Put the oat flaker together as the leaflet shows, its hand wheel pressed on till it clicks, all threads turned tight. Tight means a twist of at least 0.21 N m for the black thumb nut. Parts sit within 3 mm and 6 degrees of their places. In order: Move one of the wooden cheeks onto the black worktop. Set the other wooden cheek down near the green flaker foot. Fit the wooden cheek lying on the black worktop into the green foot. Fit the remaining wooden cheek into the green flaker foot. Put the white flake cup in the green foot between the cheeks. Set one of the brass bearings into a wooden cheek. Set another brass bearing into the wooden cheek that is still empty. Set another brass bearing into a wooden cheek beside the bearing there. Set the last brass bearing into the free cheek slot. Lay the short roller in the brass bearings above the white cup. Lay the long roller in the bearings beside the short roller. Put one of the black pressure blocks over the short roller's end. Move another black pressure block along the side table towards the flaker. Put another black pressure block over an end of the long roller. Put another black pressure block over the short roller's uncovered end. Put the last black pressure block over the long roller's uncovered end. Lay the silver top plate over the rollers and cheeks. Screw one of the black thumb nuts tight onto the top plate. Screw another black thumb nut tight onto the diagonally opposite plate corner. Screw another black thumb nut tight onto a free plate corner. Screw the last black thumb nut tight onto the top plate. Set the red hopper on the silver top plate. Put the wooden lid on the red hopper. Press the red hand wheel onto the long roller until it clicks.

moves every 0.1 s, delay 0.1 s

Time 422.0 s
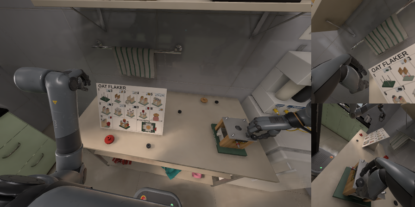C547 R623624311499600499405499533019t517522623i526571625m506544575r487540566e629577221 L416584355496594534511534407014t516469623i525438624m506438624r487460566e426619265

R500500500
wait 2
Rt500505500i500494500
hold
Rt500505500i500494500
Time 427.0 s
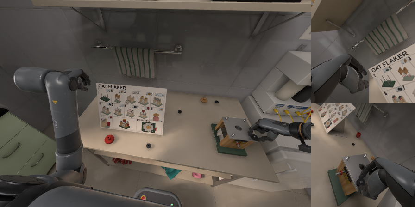C547 R624624311498600500458499591009t514527623i525560625m506545564r486543556e625575202 L416584355496594534511534407014t516469623i525438624m506438624r487460566e426619265

R500500500500505500500
R500500500500505500500
R500500500500504500500
R500500500500504500500
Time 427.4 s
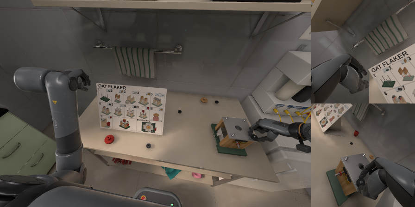C547 R624624311498600500463499593009t514527623i525560625m506545564r486543556e625575201 L416584355496594534511534407014t516469623i525438624m506438624r487460566e426619265

R500500500500505500500e500496497
R500500500500505500500
R500500500500505500500t518543478i498460474
R501500500500505500500
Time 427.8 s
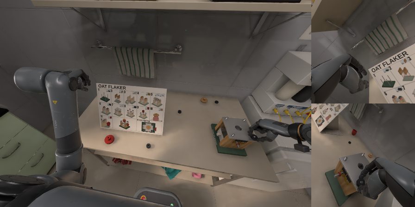C547 R624624311498600500468499595009t514527623i525560625m506545564r486543556e625574200 L416584355496594534511534407014t516469623i525438624m506438624r487460566e426619265

R500500500500505500500
R500499500500504499500
R500499500500504500500
R500500500501505500500
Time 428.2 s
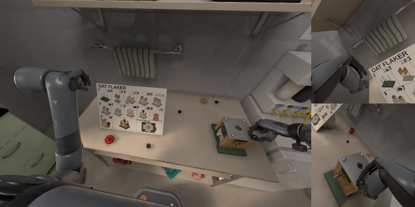C547 R624624311498600500472499596009t514527623i525560625m506545564r486543556e625574200 L416584355496594534511534407014t516469623i525438624m506438624r487460566e426619265

R500500500501505500500
R500500500500499500500
hold
hold
